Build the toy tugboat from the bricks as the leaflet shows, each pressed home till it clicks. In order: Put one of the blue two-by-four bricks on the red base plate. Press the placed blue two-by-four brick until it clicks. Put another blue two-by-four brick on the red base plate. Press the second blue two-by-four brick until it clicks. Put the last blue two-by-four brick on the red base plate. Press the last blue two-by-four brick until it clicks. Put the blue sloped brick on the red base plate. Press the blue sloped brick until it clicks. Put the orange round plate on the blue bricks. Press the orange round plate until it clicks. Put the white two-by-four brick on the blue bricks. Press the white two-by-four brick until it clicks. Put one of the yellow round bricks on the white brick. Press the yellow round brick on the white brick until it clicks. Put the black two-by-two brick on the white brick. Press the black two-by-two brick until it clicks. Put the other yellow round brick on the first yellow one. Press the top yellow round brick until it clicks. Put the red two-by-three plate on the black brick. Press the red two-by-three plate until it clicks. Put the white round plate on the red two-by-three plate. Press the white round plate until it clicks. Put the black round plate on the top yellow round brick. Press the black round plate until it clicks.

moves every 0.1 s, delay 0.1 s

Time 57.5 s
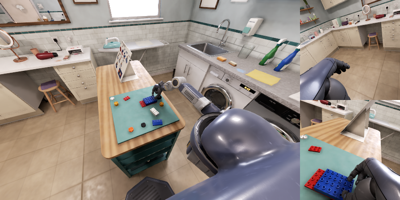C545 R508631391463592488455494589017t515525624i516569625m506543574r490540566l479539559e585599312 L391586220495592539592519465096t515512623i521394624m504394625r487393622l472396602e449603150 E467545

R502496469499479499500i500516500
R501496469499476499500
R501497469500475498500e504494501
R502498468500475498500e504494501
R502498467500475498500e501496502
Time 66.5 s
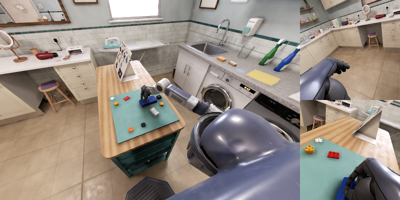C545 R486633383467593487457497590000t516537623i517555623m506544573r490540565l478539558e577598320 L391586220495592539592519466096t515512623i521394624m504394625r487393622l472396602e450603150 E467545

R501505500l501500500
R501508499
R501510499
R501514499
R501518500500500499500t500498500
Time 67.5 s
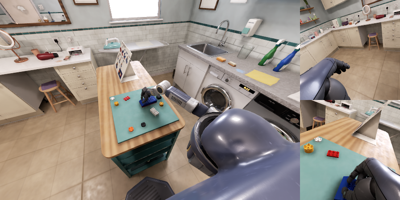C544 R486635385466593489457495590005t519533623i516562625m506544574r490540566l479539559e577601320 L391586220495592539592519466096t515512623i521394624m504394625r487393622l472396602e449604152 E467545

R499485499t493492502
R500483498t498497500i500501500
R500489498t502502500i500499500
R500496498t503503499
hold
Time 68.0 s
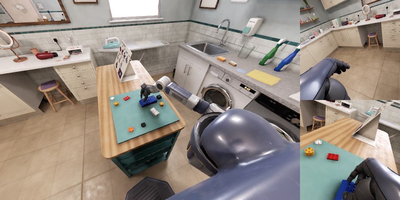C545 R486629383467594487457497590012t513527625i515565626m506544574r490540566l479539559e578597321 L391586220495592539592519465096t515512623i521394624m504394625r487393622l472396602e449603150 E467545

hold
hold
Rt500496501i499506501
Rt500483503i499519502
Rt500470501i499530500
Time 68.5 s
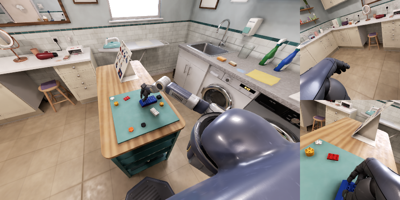C545 R486629383467594487457497590011t515529624i515565626m506544574r490540566l479539559e578597321 L391586220495592539592519465096t515512623i521394624m504394625r487393622l472396602e449603150 E467545

Rt501465498i500531498
Rt501474496i501523496
hold
hold
hold
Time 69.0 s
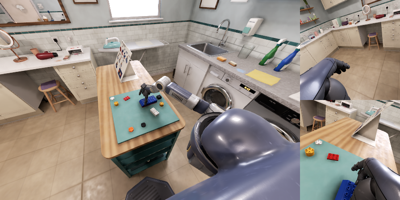C545 R486629383467594487457497590069t515490624i515604624m506544574r490540566l479539559e578597321 L391586220495592539592519465096t515512623i521394624m504394625r487393622l472396602e449603150 E467545

R498500490t500509501i500491501
R495502481500500499500t500515501i500484499
R493504472501501498500t500516498i500485497
R491504466501502498500t499513492i500486488
R489504463501501497500t500513483i501487484e500507495
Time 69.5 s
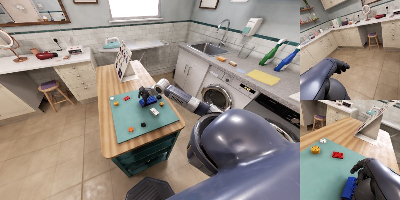C545 R484630376469594488457497590050t516502624i515590623m506544574r490540566l479539559e578599319 L391586220495592539592519465096t515512623i521394624m504394625r487393622l472396602e449603150 E467545

R489504463501501496500t500510485e498505497
R489504462501501496500t500504492i501497494e495508497
R489504462501501496500t500501499i500501500e492509498
R489505463500502496500t501506498i501495498m500500498r500500498l500500498e490509501
R489505463500502497500t500502499i500498499m500499500r499500500l500499500e488509501
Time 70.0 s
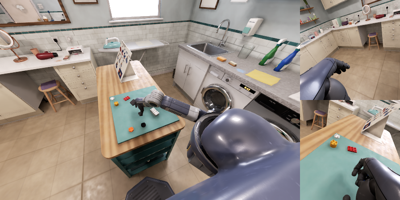C545 R478633355475596491460498591030t516515608i516577608m506544574r490540566l479539559e576604317 L391586220495592539592519466096t515512623i521394624m504394625r487393622l472396602e450603151 E467545

R489506462501501497500t500504499i500495499m500500498r500500499l500500499e486510501
R490507463501501496500t500498500i499503501m500500501r500500501l500500501
R490509465501501496500
R491511468500501497500
R494512477i500501500
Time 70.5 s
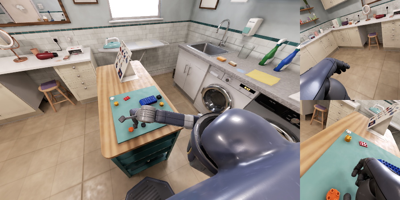C545 R472637335481598493462499593027t516518607i516576608m506544574r490540566l479539559e568610317 L391586220495592539592519466096t515512623i521394624m504394625r487393622l472396602e450603151 E467545

R496510485500500499500
R498506493
R500502498
hold
hold
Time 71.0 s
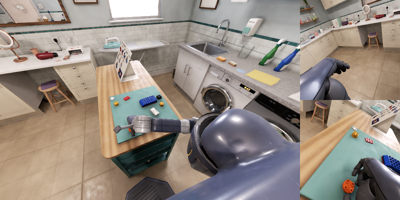C545 R470642328483598493463500593028t516517607i516577608m506544574r490540566l479539559e564613316 L391586220495592539592519466096t515512623i521394624m504394625r487393622l472396602e450603151 E467545

R501506499t500505499i500496500
R501512499t501506499i501495500
R501509499500499500500i501495500
Ri501495500e503497502
Ri500495500
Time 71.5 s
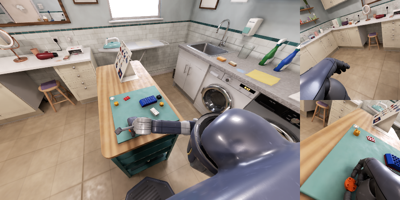C545 R470645328483598493462500592020t517523606i517571608m506544574r490540566l479539559e566613315 L391586220495592539592519466096t515512623i521394624m504394625r487393622l472396602e450603151 E467545

Ri500495500
Rt499496500i500495500
R501499500i500495500
Ri500495500
Ri501495500
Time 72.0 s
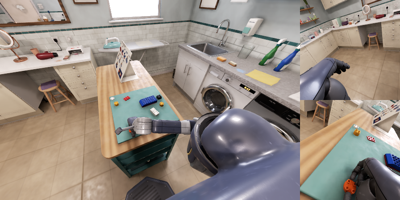C545 R470645328483598493462500592019t516520606i518563608m506544574r490540566l479539559e566613315 L391586220495592539592519466096t515512623i521394624m504394625r487393622l472396602e450603151 E467545

Ri501495500
Ri500499499
R501499499t500503500i500498498m500500499r500500499l500500499
R501496499t500505499i500497497m500500497r500500497l501500497
R500486500i501496498
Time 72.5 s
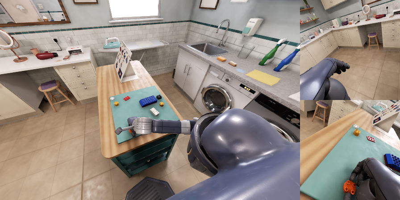C545 R470645328483598493462500592018t516520607i518562608m506544573r490540565l479539559e566613315 L391586220495592539592519466096t515512623i521394624m504394625r487393622l472396602e450603151 E467545

R500480499i501494498m500500497r500500497
R500486499t500502499i501494498m500500497r500500497l500500498
R501495500m500500497l500500498
Rm500500497r500501497l500501498
Rm500500497
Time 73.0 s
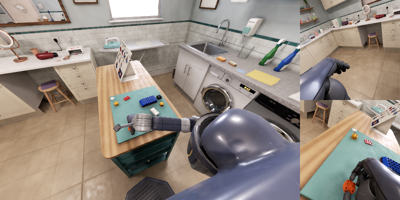C545 R470639328483598493462500593017t517521607i518563608m506544568r490540561l479539555e564612317 L391586220495592539592519466096t515512623i521394624m504394625r487393622l472396602e450603151 E467545

R502499501
R507498511
R514497524
R521495537e526485499
R525493545501499501500e529481498
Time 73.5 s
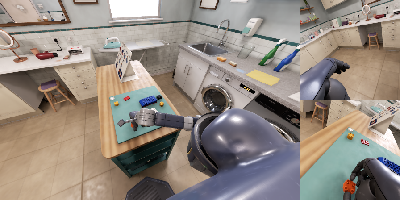C545 R476637338483598493462500592017t517521607i518563608m506544566r490541559l479540554e571608317 L391586220495592539592519465096t515512623i521394624m504394625r487393622l472396602e450603151 E467545

R527492548e528481497
R528492550500499501500t499502499r500501499l500501499e524481497
R528492550500498501500t499503498m500501499e520482498
R528492550501498501500t499502498e516483500
R528492550501499501500t499503498r499501499l500500499e511484502
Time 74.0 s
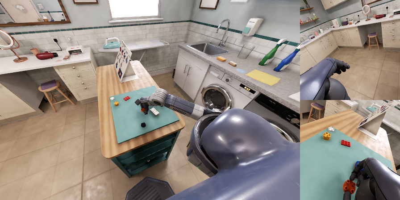C545 R491633366481598493459499591018t517521607i518563608m506544565r490542559l478541553e583598316 L391586220495592539592519466096t515512623i521394624m504394625r487393622l472396602e449603150 E467545

R528494550501499501500t499504498i501493497m500500499r499501498e507485504
R527497548i502492497m500500498l500501498
R525499544501499501500t499505498i502491496
R519504533t499505497
R513508522r500500499
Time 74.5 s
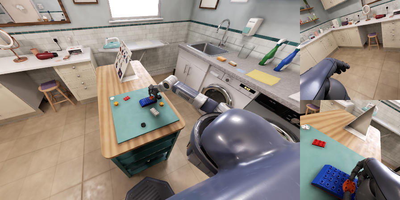C545 R504633391480598493457498590017t517522608i518564609m506545563r490543557l478542551e584592319 L391586220495592539592519466096t515512623i521394624m504394625r487393622l472396602e449603150 E467545

R506508510
R501506502t499502497i501492496
R500504499i501493497
R500501498t499501498i500494497m500500501r500500501l501499501
Rt499501499m500500502
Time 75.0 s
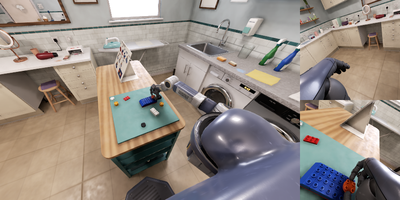C545 R506636394480598494457497590017t517522607i518564609m506545563r490543556l478542551e583593319 L391586220495592539592519466096t515512623i521394624m504394625r487393622l472396602e449603150 E467545

Rr500500502l501499502
Ri501494497
hold
hold
R500498499
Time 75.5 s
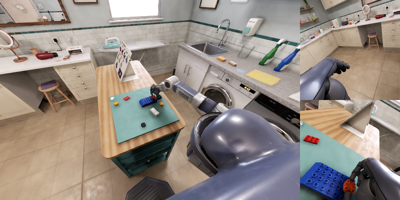C545 R506636394480598494458497590018t516521607i518563609m506545565r490542558l479541553e583594319 L391586220495592539592519465096t515512623i521394624m504394625r487393622l472396602e449603150 E467545

hold
hold
hold
R501500499499501501500e501497501
R501501499499502501500
R501504499
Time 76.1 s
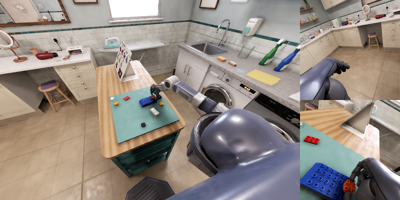C545 R506636394479598493458498591018t516521607i518563609m506545565r490542558l479541553e584593319 L391586220495592539592519466096t515512623i521394624m504394625r487393622l472396602e449603150 E467545

R500506498500501500500
R501504499
hold
Rt499503498m500500501
Ri501493497m500500499r500500499l500500499
Ri501494498m500500499
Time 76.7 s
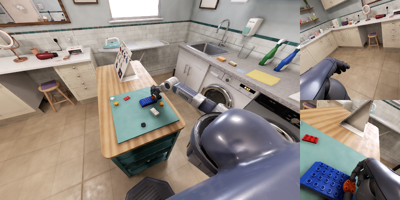C545 R506637394479598493460498592018t516521607i518563608m506545565r490542558l479541553e583594319 L391586220495592539592519466096t515512623i521394624m504394625r487393622l472396602e450603151 E467545

R500500499t500501499i500498499
R500499499t500499500i500501500m500500501r500500501l500500501
R500498499t500497500i500502500m500500501r500500501
R500497499t499496500i500504500
R501493497t500497500i499509499m500499503r500500502l500500502
R503490495t500501500i499507499m500499505r500500503l501498503
R503492496t501504500m500500506r500501503
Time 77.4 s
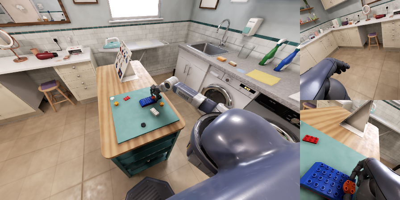C545 R506635393479598493460498591025t516517607i517570608m506544567r490542560l478541554e584593318 L391586220495592539592519465096t515512623i521394624m504394625r487393622l472396602e449603150 E467545

Rm500500505r500500502l501499504
Rm500500504r500500502
Rr500500502l500500502
Rt500504500i500496500r500498504l500500502
R500500499t501512499i501488500m500500501r500498503l500500501
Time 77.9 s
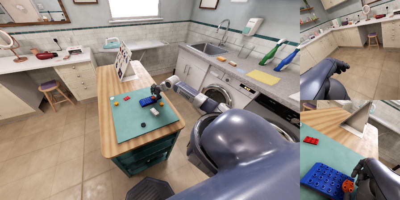C545 R507634393479598493460498592022t517521607i517572608m506544573r490542563l479539558e585593318 L391586220495592539592519465096t515512623i521394624m504394625r487393622l472396602e449603150 E467545

hold
R500501500t501509500i501495500
R500501500i500496500
R500501499500500501500t500499501i500499500
R500501499t500496498i501493497m500500499r500500499l500500499
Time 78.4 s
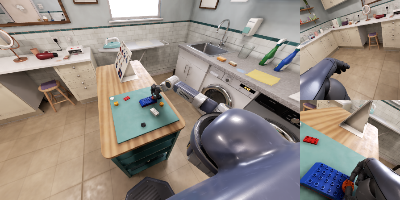C545 R507635393479598493460498592004t518534607i518562608m506543574r490540566l479539560e584593318 L391586220495592539592519466096t515512623i521394624m504394625r487393622l472396602e449603150 E467545

Rt500498500i500498500m499500500r500499500l501500500
R500501499t500503498i500497499r500500499
R500505499t501511496i501493496m500500498r500500498l500500498
R500509499t500502500i500500501m500500501r500500501l500500501
R501511499t500504499i500496499m500500499r500500499l500500499
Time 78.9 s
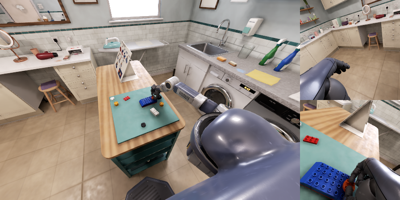C545 R506636393478597493460498592000t518536605i519556606m506543573r490540565l479539559e584594318 L391586220495592539592519466096t515512623i521394624m504394625r487393622l472396602e449603150 E467545

R501512499t499496503i499506504m500500502r500500501l500500501
R501512499i499507504
R501510499t499494505i498508505r500500501
R500501499i498509506e502496502
R500492499t499492506i498509506e503491504
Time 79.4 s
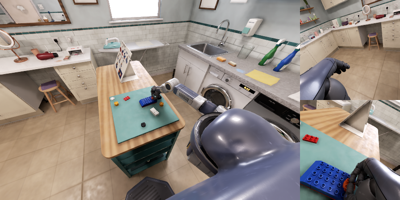C545 R507638394477597494460496592000t518539604i519556605m506543575r490540566l478539559e584595318 L391586220495592539592519466096t515512623i521394624m504394625r487393622l472396602e449603151 E467545

R499483499t499494504i498507504
R499477499t500499501i500501501
R500484498t500503498i500496498
Ri501495498
hold
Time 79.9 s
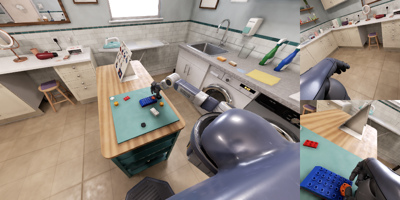C545 R506630393478597493460498592005t517533608i518562610m506543575r490540566l478539559e585591319 L391586220495592539592519466096t515512623i521394624m504394625r487393622l472396602e449603150 E467545

Ri500498499
Ri500499499
hold
Rt501499501i500501502
Rt501493507i498510511
Rt500479516i496528517
